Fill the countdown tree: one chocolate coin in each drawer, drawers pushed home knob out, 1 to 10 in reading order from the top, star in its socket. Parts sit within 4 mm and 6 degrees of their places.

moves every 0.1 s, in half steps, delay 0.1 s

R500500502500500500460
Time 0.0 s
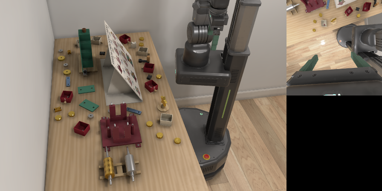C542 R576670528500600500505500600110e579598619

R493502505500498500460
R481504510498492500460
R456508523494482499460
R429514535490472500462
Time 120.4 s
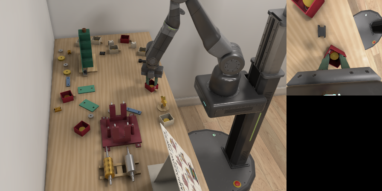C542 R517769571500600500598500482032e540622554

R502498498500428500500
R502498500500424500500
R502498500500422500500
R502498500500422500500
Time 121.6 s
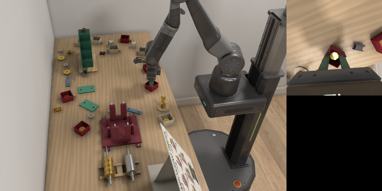C542 R517768571501600500504500600032e541622553

R502502498500448500500
R502502500500468500500
R502500500500484500500
hold
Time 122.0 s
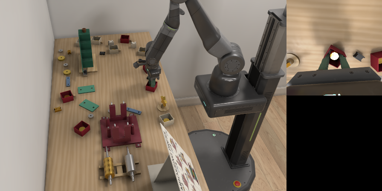C542 R517769571501600500471500596032e540622553

hold
R502500500500500502490
hold
hold
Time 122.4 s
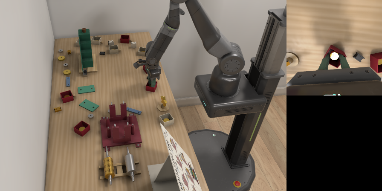C542 R518769571500600500470500595032e540622554

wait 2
R500498498
hold
R502492498
R502484500500500498500
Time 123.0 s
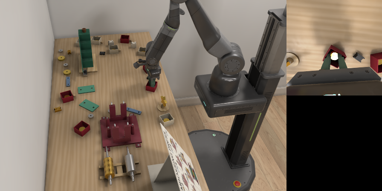C542 R517769571500600500470500595022e540622554

R502468500
R498454500
R484450497499500504500
R465456492498498508540
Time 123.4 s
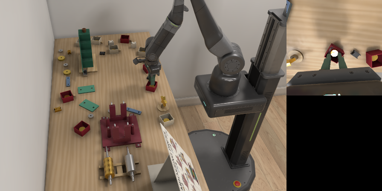C542 R517761571501600500470500595022e546618553

R436472486495496511540
R408488482495496515540
R390496480494496517540
R384500478494496519529
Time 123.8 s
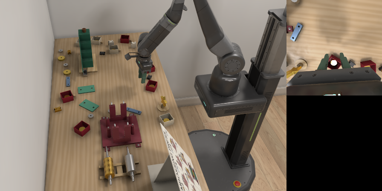C542 R501756568491600497467500594048e548616552

R382500478493496521500
R380500476493496523500
R380500476491496523500
R382502478491494521500
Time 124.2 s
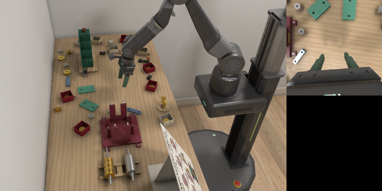C542 R474757563477597491464500593066e540623551

R382502478491494521500
R382500478491496521500
R382500478491496521500
R382500478491496521500
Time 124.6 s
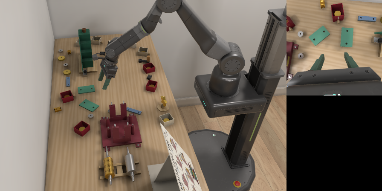C542 R448757558464592484461501592066e530632551

R382502478491496521500
R388504479491496521500
R408510482492496517500
R434516485495498513500
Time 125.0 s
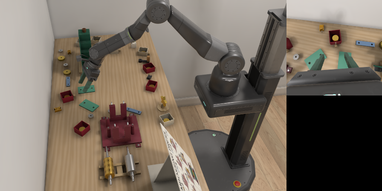C542 R423758553452585477458501591066e520644551

R461516491
R485512495499500504500
R498506498
hold
